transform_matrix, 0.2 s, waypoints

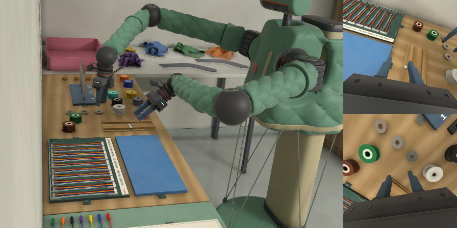R 847 -102 862, 7 -5 -100, -58 -81 0, 43. L 714 70 865, 76 6 -64, 8 -100 0, 44. Base. Camera 1078 1687 1545, -28 -89 -37, -96 26 9
right matrix: 0.810 -0.582 0.074 0.847 -0.580 -0.813 -0.050 -0.102 0.089 -0.003 -0.996 0.862; gripper: 0.043
left matrix: 0.641 0.077 0.763 0.714 0.050 -0.997 0.059 0.070 0.766 0.000 -0.643 0.865; gripper: 0.044
base: 0.000 0.000 0.000

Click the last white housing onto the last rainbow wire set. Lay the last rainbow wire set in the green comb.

right matrix: 0.716 -0.696 0.054 0.832 -0.694 -0.718 -0.053 -0.169 0.076 0.000 -0.997 0.862; gripper: 0.047
left matrix: 0.641 0.090 0.762 0.715 0.058 -0.996 0.068 0.046 0.765 0.001 -0.644 0.855
